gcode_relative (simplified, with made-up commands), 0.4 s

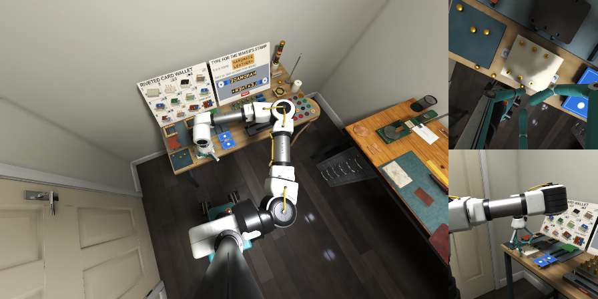R 438 -21 40, 1 0 -100, 4 -100 0, 8, tips 0 0 200, 13 8 146, -14 8 146. Camera 106 -23 968, 34 -11 -93, -30 -95 0

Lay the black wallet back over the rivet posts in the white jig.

G91 G1 X0.2 Y0.3 Z-2.5 A0.0 B0.0 C0.0 S8.0
